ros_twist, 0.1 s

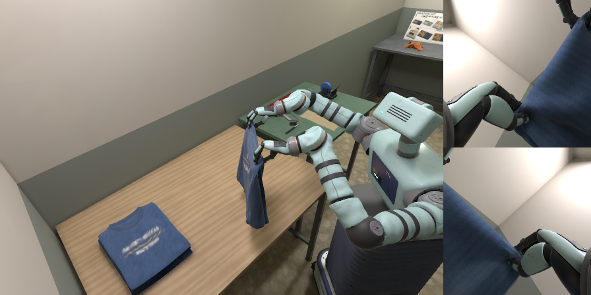R 624 -158 433, 58 -1 -81, 81 -1 58, 0, tips 14 34 103, 19 47 105, 4 47 106. L 627 56 431, 58 0 -81, -81 15 -57, 3, tips 14 -27 105, 18 -43 106, 3 -42 106. Base. Camera 730 749 1027, 2 -80 -61, -100 3 -7

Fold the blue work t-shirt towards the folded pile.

right_twist: {linear: {x: 0.000, y: 0.000, z: 0.000}, angular: {x: 0.00, y: 0.00, z: 0.00}}
right_gripper: {position: 0.000}
right_thumb: {thumb_x: 0.000, thumb_y: 0.000, thumb_z: 0.000}
right_index: {index_x: 0.000, index_y: 0.000, index_z: 0.000}
right_middle: {middle_x: 0.000, middle_y: 0.000, middle_z: 0.000}
left_twist: {linear: {x: 0.000, y: 0.000, z: 0.000}, angular: {x: 0.00, y: 0.00, z: 0.00}}
left_gripper: {position: 0.000}
left_thumb: {thumb_x: 0.000, thumb_y: 0.000, thumb_z: 0.000}
left_index: {index_x: 0.000, index_y: 0.000, index_z: 0.000}
left_middle: {middle_x: 0.000, middle_y: 0.000, middle_z: 0.000}
cmd_vel: {linear: {x: 0.000, y: 0.000}, angular: {z: 0.00}}
